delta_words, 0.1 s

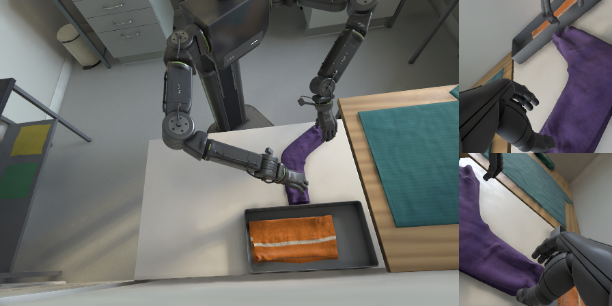R 118 883 278, 0 100 -1, 99 0 -10, 50, tips 12 8 105, 18 70 105, 4 71 105, -11 71 103, -23 73 92. L 256 899 489, 0 100 0, -27 0 96, 50, tips 12 -8 105, 18 -71 105, 3 -71 105, -11 -71 102, -23 -73 92. Base. Camera 959, -12 90 42, 99 13 0

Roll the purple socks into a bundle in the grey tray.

R left 28 up 10 away 16 tipaway 1 cw 5t500499500i500501500m500500500r500500500l500500499 L left 17 up 2 near 8 cw 12 close 1t500501499i500500500m500500500r500500500l500500500 B500500500
